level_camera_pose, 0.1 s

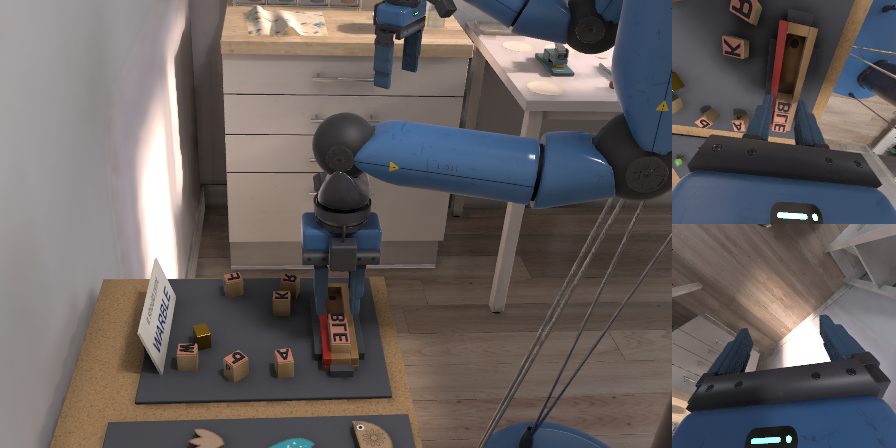R 126 450 1260, 0 100 0, -52 0 -85, 94. L 27 591 777, 0 100 0, 100 0 7, 33. Base. Camera 651, 2 52 85, 100 -4 0
R531613565500600500448500415094 L507648444500600500600500507033 B500500500

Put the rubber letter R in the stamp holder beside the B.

L503646449500600500600500501033
